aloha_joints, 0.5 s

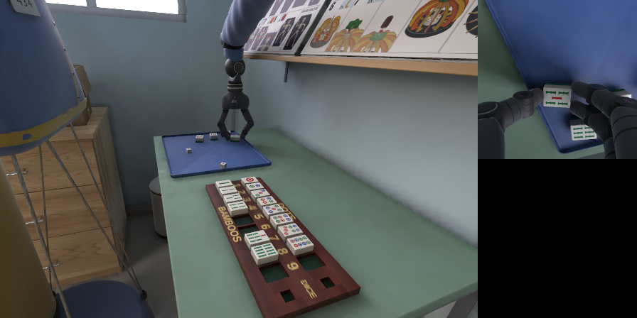R joints 97 -7 -111 90 -68 4 26, 653 272 832, 3 0 -100, -94 33 -3, 36, tips 0 -30 176, 15 28 178, -15 29 178. Torso joints 689. Camera 406 -655 1141, 25 88 -40, 96 -26 3
[1.687, -0.126, -1.937, 1.567, -1.192, 0.077, 0.457, 0.24, 0.000, -0.030, 0.176, 0.015, 0.028, 0.178, -0.015, 0.029, 0.178, 0.689]

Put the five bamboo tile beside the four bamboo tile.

[1.718, -0.103, -1.909, 1.607, -1.213, 0.094, 0.463, 0.14, 0.000, -0.024, 0.175, 0.015, 0.023, 0.178, -0.015, 0.024, 0.177, 0.689]
